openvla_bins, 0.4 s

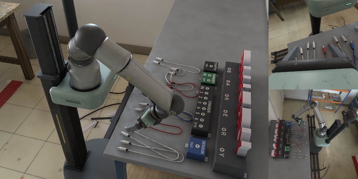R 11 123 1172, -57 31 76, 53 -57 63, 110. Base. Camera 1764, -4 -76 -65

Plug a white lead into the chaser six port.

118 139 146 128 128 128 158 128 128 128
